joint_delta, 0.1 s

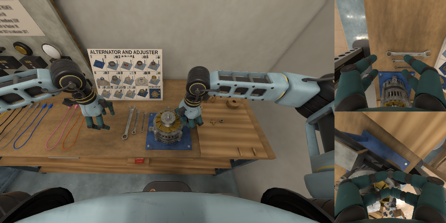R joints 90 38 -95 116 -90 85 44, 389 -85 132, -2 2 -100, -83 -56 1, 8, tips 19 -12 108, 19 13 109, -19 6 107, -19 -6 108. L joints 108 73 -108 128 -86 86 54, 379 259 164, 1 0 -100, 100 0 1, 55, tips 19 35 132, 19 -36 131, -19 -35 131, -19 35 131. Torso joints 741. Base. Head 0 54. Camera 126 0 579, 58 0 -81, 0 -100 0

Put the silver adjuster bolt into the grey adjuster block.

R498498499497499498515492t500504498i500494497m500496497r500504498 L500500500499500500499499t500501500i500500500m500500500r500500500 B500500500 E500500
